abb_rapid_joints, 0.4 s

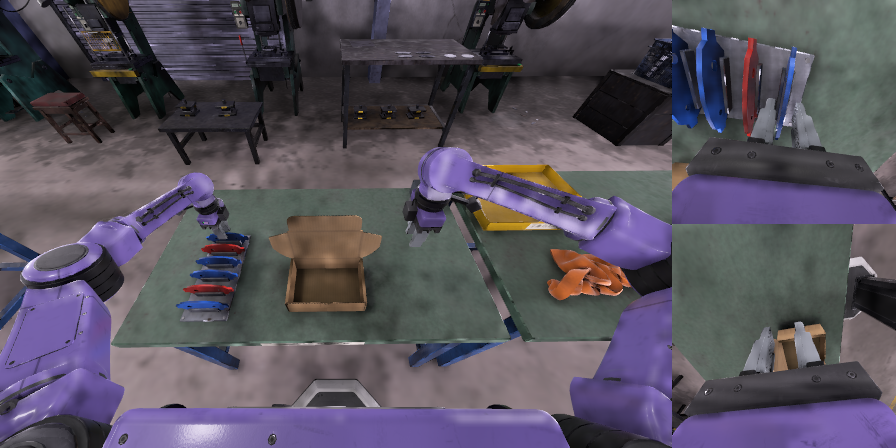R joints 101 54 84 110 -47 -110 1, 475 -201 241, 0 0 -100, -100 -2 0, 31. L joints 81 43 82 52 -60 -89 -54, 620 403 71, 0 0 -100, 100 1 0, 26. Torso joints 813. Base. Head 0 50. Camera 128 0 705, 64 0 -77, 0 -100 0
T_ROB_R: MoveAbsJ [101.2,53.5,83.8,109.8,-47.3,-110.1,0.5], vmax, fine, tool0;
T_ROB_R: g_MoveTo 30.8;
T_ROB_L: MoveAbsJ [80.7,43.4,82.1,52.3,-60.5,-88.9,-54.5], vmax, fine, tool0;
T_ROB_L: g_MoveTo 25.9;
Set_torso [813.3];
Set_base [0.0,0.0,0.0];
Set_head [0.1,50.0];

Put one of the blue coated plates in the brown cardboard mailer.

T_ROB_L: MoveAbsJ [79.6,42.6,81.5,51.1,-61.2,-86.9,-55.5], vmax, fine, tool0;
T_ROB_L: g_MoveTo 0.0;
Set_head [0.2,50.0];
